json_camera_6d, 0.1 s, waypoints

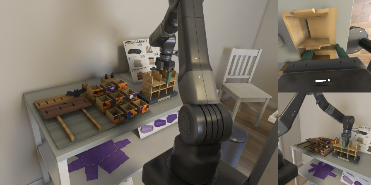R 137 -77 1109, -7 89 45, 62 39 -68, 74. Base. Camera 547, 7 -89 -45
{"arm": {"position": [0.137, -0.077, 1.109], "rotation": [0.781, -0.231, 0.580, 0.620, 0.390, -0.681], "gripper": 0.074}, "base": [0.000, 0.000, 0.000]}

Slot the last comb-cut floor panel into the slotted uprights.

{"arm": {"position": [0.138, -0.077, 1.109], "rotation": [0.781, -0.228, 0.582, 0.621, 0.393, -0.679], "gripper": 0.082}, "base": [0.000, 0.000, 0.001]}
